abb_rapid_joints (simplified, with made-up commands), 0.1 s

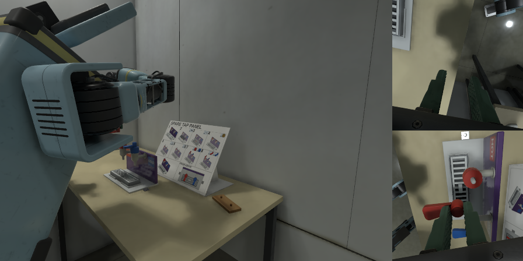R joints 129 -1 -85 75 99 -98 3, 490 74 255, -1 -1 -100, 96 -27 -1, 18. L joints 121 54 -81 136 99 -96 -32, 357 204 203, 0 0 -100, -90 43 0, 32. Torso joints 379. Base. Camera -263 -608 376, 92 36 -14, 37 -93 1
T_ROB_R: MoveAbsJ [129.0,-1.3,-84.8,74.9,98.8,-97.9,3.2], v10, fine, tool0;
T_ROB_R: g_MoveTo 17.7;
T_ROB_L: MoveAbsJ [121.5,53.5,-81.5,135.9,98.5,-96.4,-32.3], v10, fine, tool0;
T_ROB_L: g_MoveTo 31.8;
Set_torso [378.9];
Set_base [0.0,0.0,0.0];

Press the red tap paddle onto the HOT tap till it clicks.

T_ROB_R: MoveAbsJ [128.5,-4.2,-86.6,66.2,97.3,-96.5,4.4], v400, fine, tool0;
T_ROB_R: g_MoveTo 0.5;
T_ROB_L: MoveAbsJ [121.6,53.5,-81.4,135.9,98.7,-96.4,-32.2], v10, fine, tool0;
